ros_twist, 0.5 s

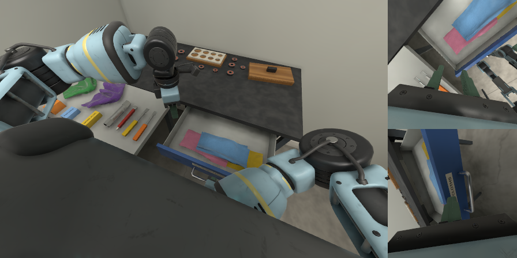R 307 -1 757, 69 -1 -72, -72 -1 -69, 0. L 453 216 897, 0 -1 -100, -82 -58 1, 42. Base. Head 23 57. Camera 192 27 1256, 50 21 -84, 39 -92 0

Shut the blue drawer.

right_twist: {linear: {x: 0.021, y: 0.017, z: -0.067}, angular: {x: -0.01, y: -0.23, z: 0.00}}
right_gripper: {position: 0.000}
left_twist: {linear: {x: 0.023, y: 0.057, z: 0.050}, angular: {x: 0.00, y: 0.01, z: 0.37}}
left_gripper: {position: 0.046}
cmd_vel: {linear: {x: 0.000, y: 0.000}, angular: {z: 0.000}}
head: {pan: 0.00, tilt: 0.00}
